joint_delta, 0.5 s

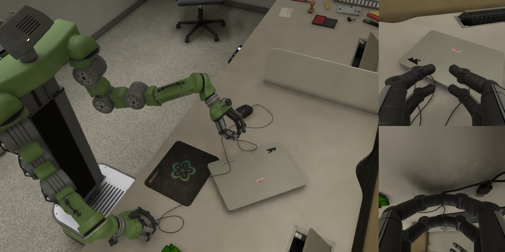R joints 16 8 75 34 91 -134 -107, 612 -185 22, 26 59 -76, -91 41 0, 0, tips 18 -6 132, 18 5 132, -18 6 133, -18 -5 132. L joints 14 12 84 23 50 -84 86, 746 260 120, 79 -23 -58, -28 -96 0, 20, tips 18 18 146, 18 -18 147, -18 -18 146, -18 19 147. Torso joints 523. Camera 1016 -528 1075, -36 57 -74, 87 48 -5

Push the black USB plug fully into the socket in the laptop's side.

R503501486505491509486523t500487499i500514499m500514499r500486498 L500500500500500500500501i500499499m500500500r500500500
